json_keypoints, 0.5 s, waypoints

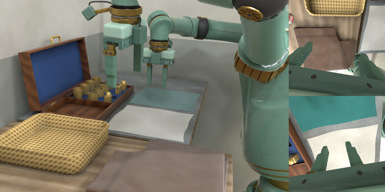R 479 6 104, -1 0 -100, -98 -21 1, 41. L 380 416 231, 3 -11 -99, 0 -99 11, 110. Base. Camera 13 1074 411, 41 -86 -29, -89 -45 5
{"right": {"points": [480.1, 6.4, 223.6, 508.9, 12.3, 103.3, 449.4, -0.5, 103.8]}, "left": {"points": [375.9, 429.4, 349.9, 379.7, 351.3, 238.0, 379.7, 480.4, 223.3]}, "base": [0.0, 0.0, 0.000]}

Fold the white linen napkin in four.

{"right": {"points": [480.0, 6.2, 223.3, 508.9, 12.0, 103.1, 449.4, -0.8, 103.6]}, "left": {"points": [377.2, 432.8, 273.2, 367.0, 334.4, 179.1, 394.2, 455.3, 139.7]}, "base": [0.0, -0.1, 0.000]}
